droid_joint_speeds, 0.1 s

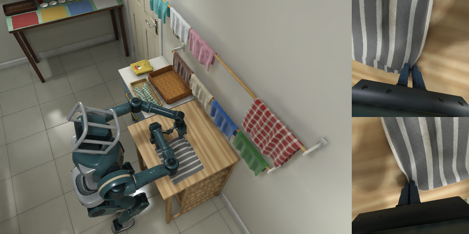R joints 82 4 -95 89 82 -94 86, 398 25 14, -1 -18 -98, 0 -98 18, 3. L joints 82 10 -90 55 91 -77 -136, 582 29 15, 1 -16 -99, 1 99 -16, 11. Torso joints 300. Base. Camera 70 -724 1510, 31 50 -81, 88 -48 3

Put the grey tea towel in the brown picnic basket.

[0.00, 0.00, 0.00, 0.00, 0.00, 0.00, 0.00, 0.98, 0.02, 0.01, -0.01, -0.01, 0.00, -0.08, -0.02, 0.78, 0.000, 0.000, 0.000, 0.00]
